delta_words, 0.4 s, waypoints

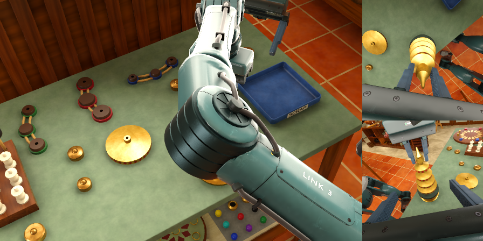R 113 604 719, -37 50 -78, -90 0 43, 110. L 48 628 587, 0 100 0, 89 0 -45, 35. Base. Camera 891, -4 77 64, 100 5 0

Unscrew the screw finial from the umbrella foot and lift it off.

R right 0 tipaway 1 L right 0 cw 35 B500500500
